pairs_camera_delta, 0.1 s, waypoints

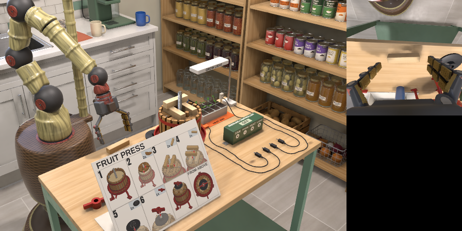R -249 96 1638, 23 93 28, 70 -36 61, 132. Base. Camera 948, -1 -87 -50

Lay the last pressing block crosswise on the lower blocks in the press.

position x=-1 y=+6 z=+3 rotation rx=+0.0 ry=+0.1 rz=+0.0 | base forward=+0 left=+0 turn_left=+0.0
